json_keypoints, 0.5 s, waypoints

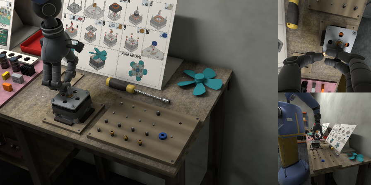R 595 60 64, 0 -1 -100, -45 -90 1, 2, tips 0 -14 159, 15 11 160, -15 10 160. Camera 787 -917 766, 2 79 -62, 99 -9 -7
{"arm": {"points": [595.0, 60.9, 184.0, 599.7, 70.0, 63.9, 589.8, 50.0, 64.1], "thumb": [0.0, -14.0, 159.4], "index": [15.2, 11.4, 160.3], "middle": [-15.2, 10.2, 160.1]}}

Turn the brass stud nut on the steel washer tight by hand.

{"arm": {"points": [599.0, 63.0, 183.2, 607.2, 66.8, 63.2, 588.9, 58.7, 63.3], "thumb": [0.0, -7.1, 155.0], "index": [15.2, 5.7, 157.3], "middle": [-15.2, 4.7, 157.4]}}
